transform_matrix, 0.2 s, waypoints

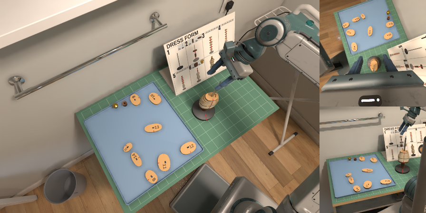R 510 -253 340, 24 40 -89, 87 -49 1, 58. Camera 432 135 893, 26 -29 -92, -74 -68 1
matrix: 0.425 0.874 0.236 0.510 0.777 -0.486 0.401 -0.253 0.465 0.013 -0.885 0.340; gripper: 0.058

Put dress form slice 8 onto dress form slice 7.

matrix: 0.285 0.945 0.158 0.528 0.846 -0.326 0.421 -0.216 0.450 0.014 -0.893 0.316
